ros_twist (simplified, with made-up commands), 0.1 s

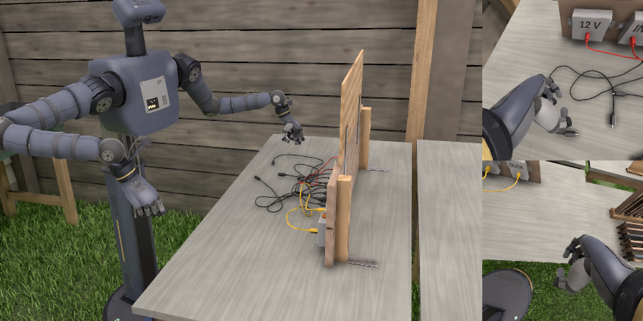R 387 -327 192, -26 33 -90, 95 -8 -31, 13, tips 18 27 106, 17 67 108, 6 43 74, -10 40 66, -21 39 60. L 358 576 93, 7 -50 -87, -61 -71 36, 13, tips 17 -27 106, 17 -67 107, 6 -43 74, -10 -40 66, -21 -39 59. Base. Camera 1298 -1139 828, -54 75 -38, 82 56 -5

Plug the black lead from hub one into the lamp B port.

right_twist: {linear: {x: 0.000, y: 0.000, z: 0.000}, angular: {x: 0.00, y: 0.00, z: 0.00}}
right_gripper: {position: 0.013}
right_thumb: {thumb_x: 0.000, thumb_y: 0.000, thumb_z: 0.000}
right_index: {index_x: 0.000, index_y: 0.000, index_z: 0.000}
right_middle: {middle_x: 0.000, middle_y: 0.000, middle_z: 0.000}
right_ring: {ring_x: 0.000, ring_y: 0.000, ring_z: 0.000}
right_little: {little_x: 0.000, little_y: 0.000, little_z: 0.000}
left_twist: {linear: {x: -0.203, y: -0.048, z: -0.094}, angular: {x: 0.24, y: -0.60, z: -0.87}}
left_gripper: {position: 0.013}
left_thumb: {thumb_x: 0.000, thumb_y: 0.000, thumb_z: 0.000}
left_index: {index_x: 0.000, index_y: 0.000, index_z: 0.000}
left_middle: {middle_x: 0.000, middle_y: 0.000, middle_z: 0.000}
left_ring: {ring_x: 0.000, ring_y: 0.000, ring_z: 0.000}
left_little: {little_x: 0.000, little_y: 0.000, little_z: 0.000}
cmd_vel: {linear: {x: 0.000, y: 0.000}, angular: {z: 0.00}}
